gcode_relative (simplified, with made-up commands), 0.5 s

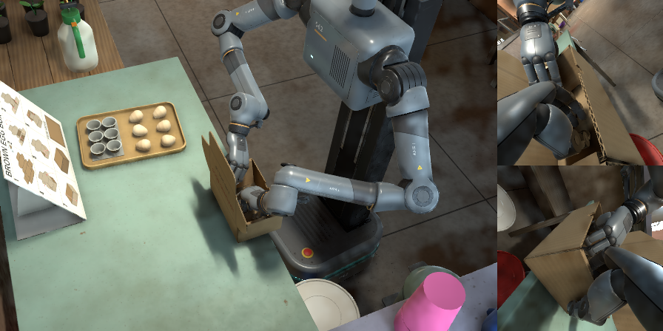R 472 29 823, 56 -4 -83, 15 99 5, 27, tips 17 27 124, 26 72 125, 6 68 125, -14 66 121. L 458 167 798, 13 -5 -99, -1 100 -5, 17, tips 17 -34 121, 25 -68 123, 6 -67 124, -15 -71 121. Base. Camera 961 915 2080, -35 -54 -76, -87 49 4

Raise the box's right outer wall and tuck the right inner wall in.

T1 G91 G1 X-0.9 Y-7.3 Z1.9 A10.6 B-1.5 C-6.5 S0.8
T1 M100 (thumb) 4.2 36.8 -16.7
T1 M100 (index) -2.1 -22.4 -7.2
T1 M100 (middle) 0.0 -11.6 -4.7
T1 M100 (ring) 1.2 -7.3 -2.9
T2 G91 G1 X0.0 Y0.0 Z0.0 A0.0 B0.0 C0.0 S27.1
T2 M100 (thumb) -0.2 6.6 1.1
T2 M100 (index) 0.0 -3.5 0.9
T2 M100 (middle) 0.0 -1.6 1.0
